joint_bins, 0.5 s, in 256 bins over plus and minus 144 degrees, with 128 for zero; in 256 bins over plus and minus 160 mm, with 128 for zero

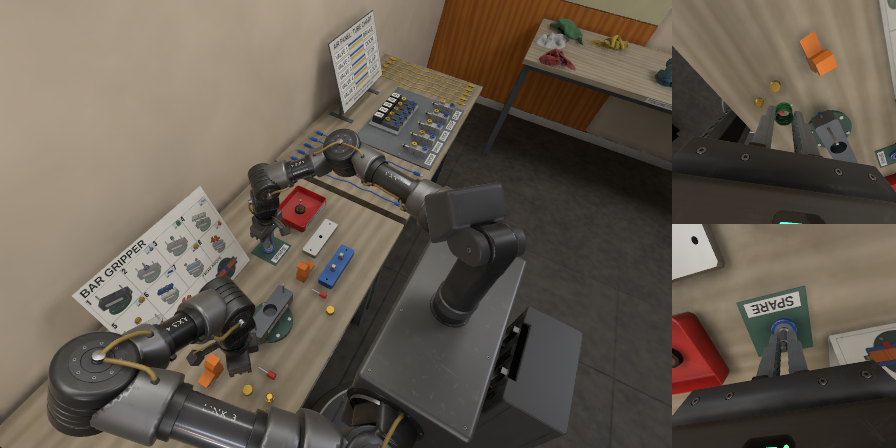R joints 89 18 -115 69 -66 8 -40, 611 -220 845, 0 0 -100, -3 100 0, 11. L joints 108 22 -116 130 -65 1 62, 397 165 954, 0 0 -100, 73 -68 0, 24. Torso joints 754. Base. Camera 103 384 1886, 26 -59 -76, -86 -50 9

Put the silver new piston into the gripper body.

134 128 132 143 123 127 130 14 128 128 128 128 128 128 128 45 128 128 128 128
